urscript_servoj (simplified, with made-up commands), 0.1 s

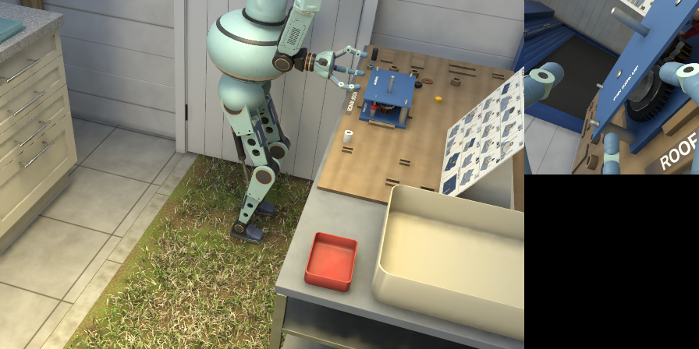R joints 58 62 139 119 105 -18, 360 -222 952, 100 0 0, 0 0 -100, 98, tips 0 -57 146, 50 29 147, -50 29 147. Torso joints 310. Base. Camera 460 -1946 1755, -18 79 -59, 96 27 8
servoj([1.0127, 1.0771, 2.4194, 2.0696, 1.8379, -0.3077])
rq_move(78)
set_thumb([0.000, -0.057, 0.146])
set_index([0.050, 0.029, 0.147])
set_middle([-0.050, 0.029, 0.147])
set_torso([0.310])
set_base([0.000, 0.000, 0.0000])

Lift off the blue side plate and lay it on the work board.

servoj([0.9839, 1.0855, 2.4024, 2.1007, 1.8395, -0.2950])
set_index([0.050, 0.029, 0.146])
set_middle([-0.050, 0.028, 0.146])
